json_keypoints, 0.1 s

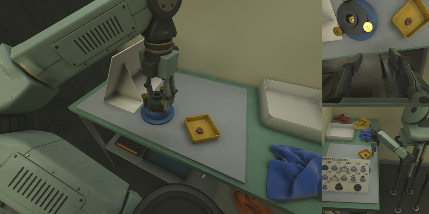R 520 124 196, 0 0 -100, -27 -96 0, 60. Base. Head 18 45. Camera 233 25 459, 67 22 -71, 31 -95 0
{"arm": {"points": [519.8, 124.1, 315.7, 530.5, 162.5, 195.7, 508.7, 85.5, 195.8]}, "base": [0.0, 0.0, 0.000], "head": [0.314, 0.786]}

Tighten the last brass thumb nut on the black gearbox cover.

{"done": true}
